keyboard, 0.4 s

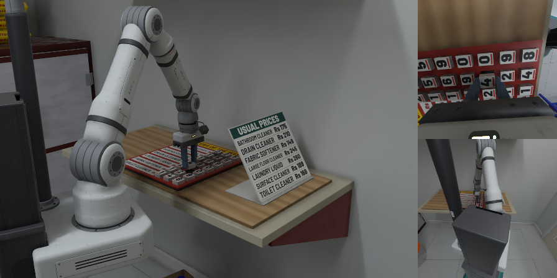R -78 581 1498, 0 100 0, -70 0 -72, 33. Base. Camera 1501, 0 31 95, 100 1 0

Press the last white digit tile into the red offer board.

> f5 x9
